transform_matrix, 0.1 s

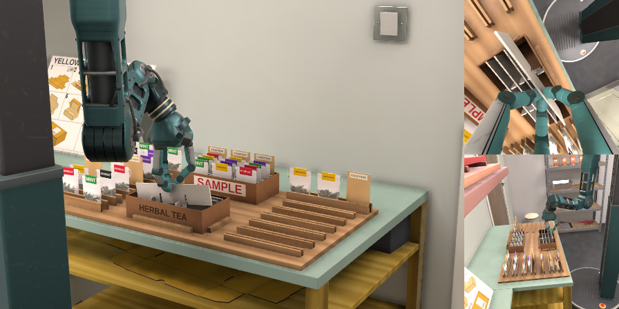R 319 149 100, -3 -2 -100, -74 67 1, 0, tips 0 -7 149, 9 5 151, -6 4 149. Base. Camera -599 -1185 614, 61 75 -27, 77 -64 -1
matrix: -0.672 -0.740 -0.031 0.319 -0.740 0.673 -0.021 0.149 0.037 0.009 -0.999 0.100; gripper: 0.000; thumb: 0.000 -0.007 0.149; index: 0.009 0.005 0.151; middle: -0.006 0.004 0.149
base: 0.000 0.000 0.000

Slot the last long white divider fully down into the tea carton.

matrix: -0.672 -0.740 -0.024 0.320 -0.740 0.672 -0.025 0.148 0.034 0.001 -0.999 0.097; thumb: 0.000 0.000 0.145; index: -0.006 -0.004 0.140; middle: 0.005 -0.003 0.141
